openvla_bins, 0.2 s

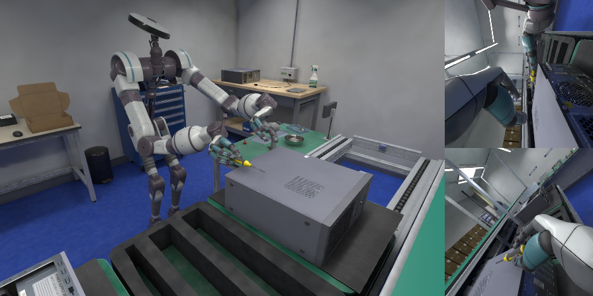R 48 38 980, 69 45 -57, -71 29 -64, 14, tips 22 40 153, 34 73 154, 8 76 154. L 197 -40 1027, 38 76 -53, 77 6 64, 24, tips 21 -27 153, 22 -89 155, 9 -54 93. Base. Camera 1496, -1 -91 -41

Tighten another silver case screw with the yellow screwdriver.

128 128 128 128 128 128 1 128 128 128 128 128 128 128 128 128 128 128 128 128 128 128 51 128 128 128 128 128 128 128 128 128 128 128 128
